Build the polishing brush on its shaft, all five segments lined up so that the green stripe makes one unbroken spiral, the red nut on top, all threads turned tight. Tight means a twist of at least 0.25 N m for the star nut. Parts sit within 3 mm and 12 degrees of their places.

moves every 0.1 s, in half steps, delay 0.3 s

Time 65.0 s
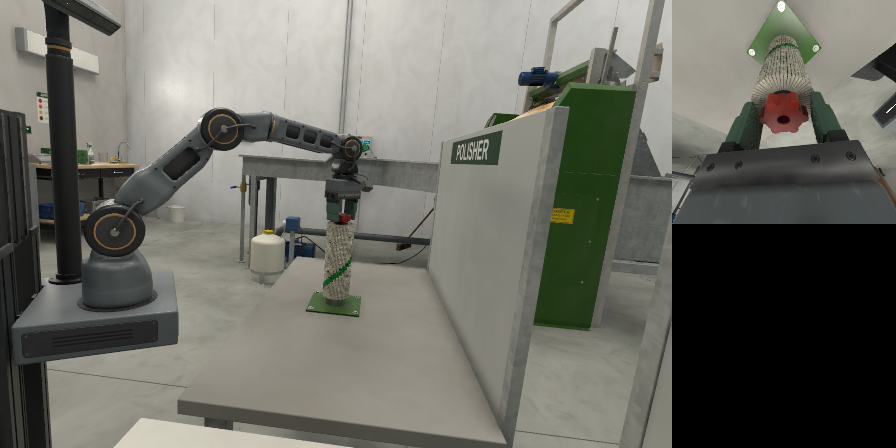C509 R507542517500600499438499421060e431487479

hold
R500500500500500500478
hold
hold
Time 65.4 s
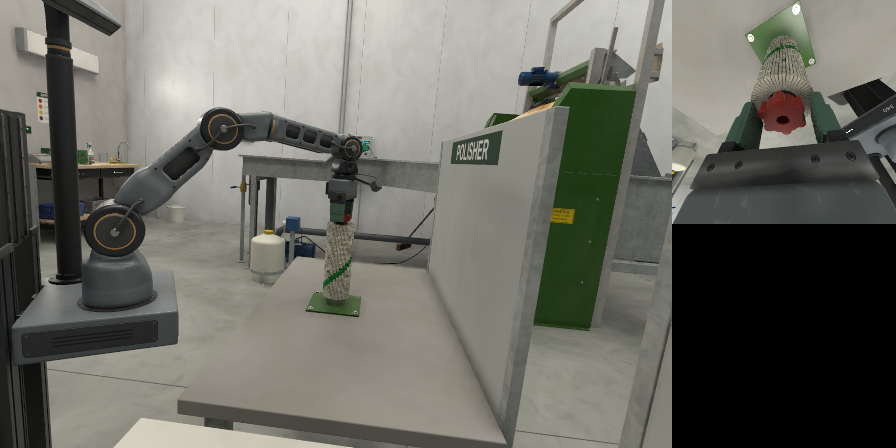C509 R507542517500600499465499407060e431487479

hold
hold
R500500498
R500500498500508500500
R500500498500540500500
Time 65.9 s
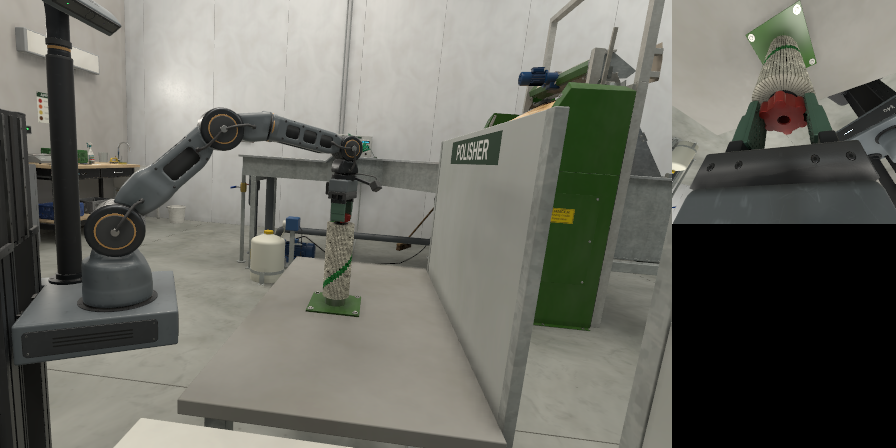C509 R507542517500600499465499406048e431487479

R500500498500576500500
R500500498500598500500
R500500498500608500500
R500500498500610500500
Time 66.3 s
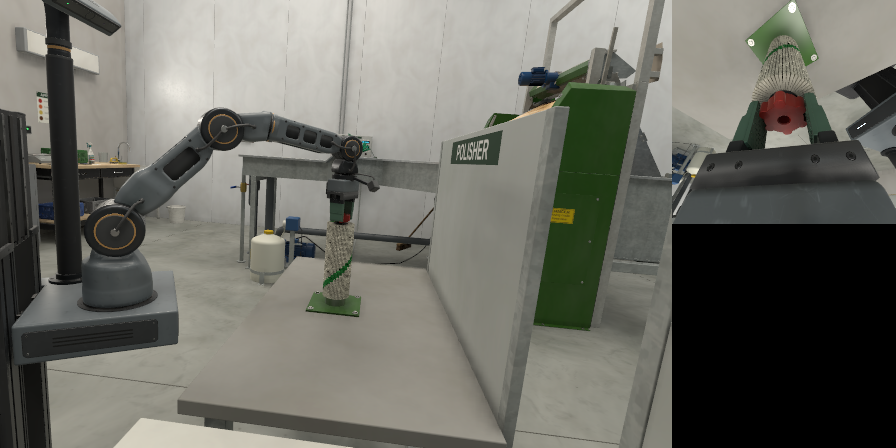C509 R507542517500600499446499416047e431487479

R500500498500610500500
R500500498500612500500
R500500498500612500500
R500500498500612500500
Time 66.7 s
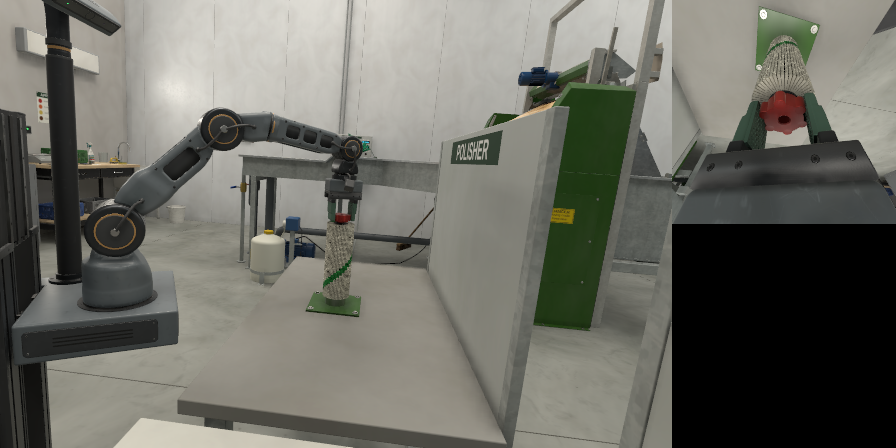C509 R507542517500600499402499480047e431487479

R500500498500610500500
R500500498500610500500
R500500498500612500500
R500500498500612500500
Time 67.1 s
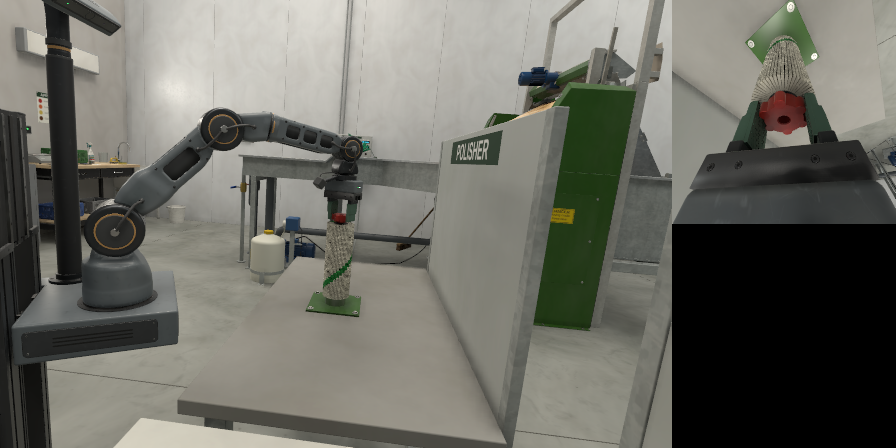C509 R507542517499600500419500559047e431487479

R500500498500610500500
R500500498500612500500
R500500498500612500500
R500500498500612500500
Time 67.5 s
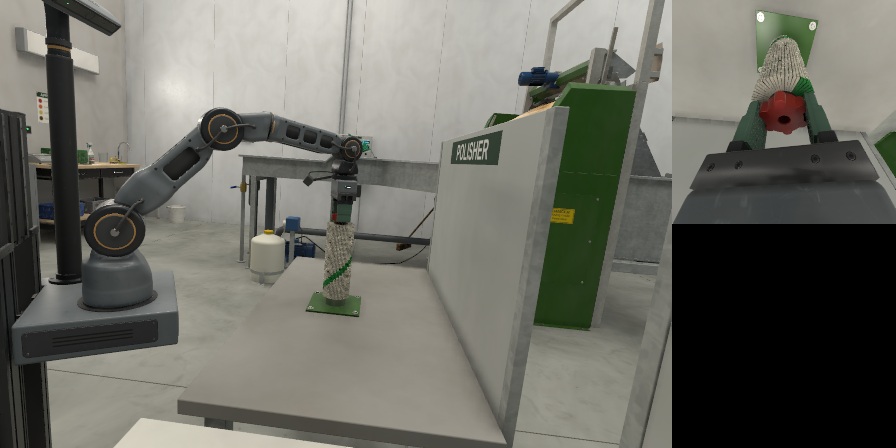C509 R507542517500600500489500599047e431487479

R500500498500610500500
R500500498500610500500
R500500498500610500500
R500500498500612500500
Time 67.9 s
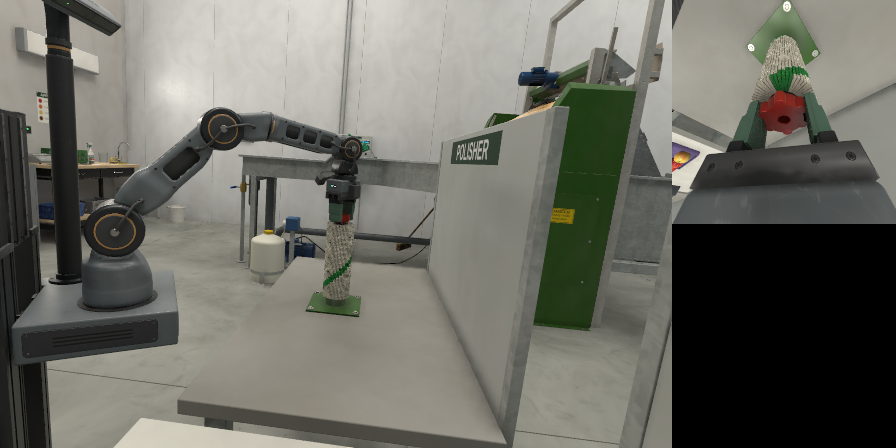C509 R507542517500600500567500575047e431487479

R500500498500612500500
R500500498500612500500
R500500498500608500500
R500500498500598500500
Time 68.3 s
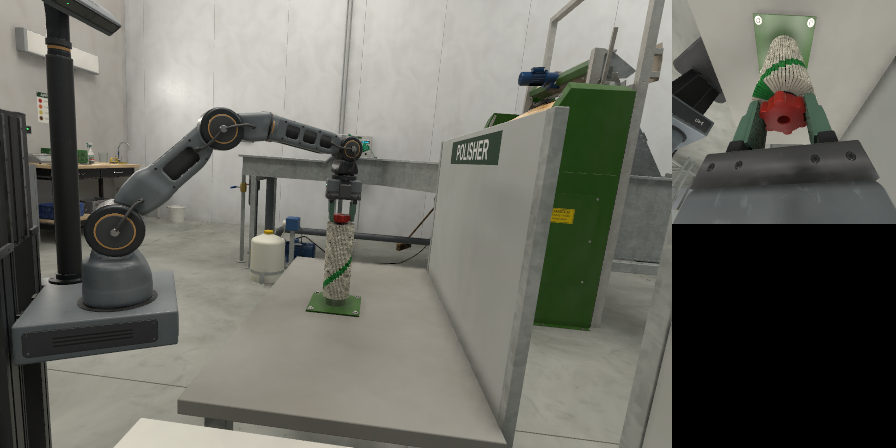C509 R507542517500600500600500501047e431487479

R500500498500582500513
R500500498500548500500
R500500498500516500500
hold
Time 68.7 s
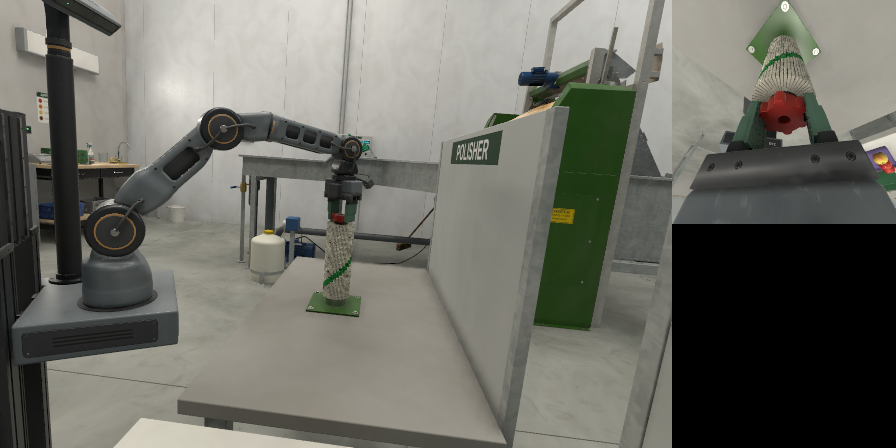C509 R507542517500600500573500432047e431487479

R500500500500500500500
hold
hold
hold
